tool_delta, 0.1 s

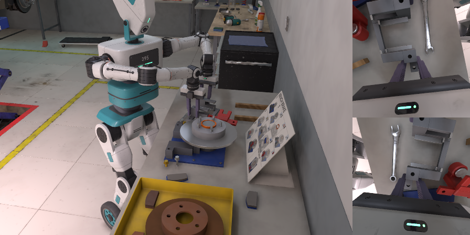R 98 843 1633, 4 99 9, 91 0 -42, 36. L 172 843 1791, -5 99 -10, -91 0 42, 36. Base. Camera 909, 0 47 88, 100 0 0

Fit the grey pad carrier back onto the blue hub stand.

R501472460499500514490 L509507462498500514464 B500500500
